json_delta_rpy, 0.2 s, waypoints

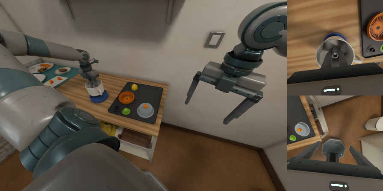R 440 30 291, 0 0 -100, 0 -100 0, 128. L 305 731 93, -1 -1 -100, 34 -94 0, 22. Base. Camera 115 58 582, 54 48 -69, 66 -75 0

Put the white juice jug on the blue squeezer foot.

{"right": {"position": {"x": 0.1, "y": 0.1, "z": -0.1}}, "left": {"position": {"x": 0.2, "y": 0.4, "z": -30.5}, "rotation": {"roll": 0.1, "pitch": -0.1, "yaw": 0.0}, "grip": 0.09}}
